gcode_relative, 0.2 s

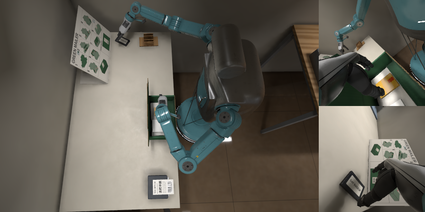R 661 -453 78, 35 -17 -92, 54 84 6, 62, tips 15 -5 124, 15 99 126, 6 44 74. L 389 100 117, 0 -2 -100, -4 100 -2, 71, tips 15 -3 124, 21 -90 126, 4 -89 125. Base. Camera 449 464 1218, -3 -32 -95, -100 2 3

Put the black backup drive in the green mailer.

T1 G91 G1 X6.2 Y-7.4 Z-27.4 A-1.8 B-0.7 C2.3 S61.8
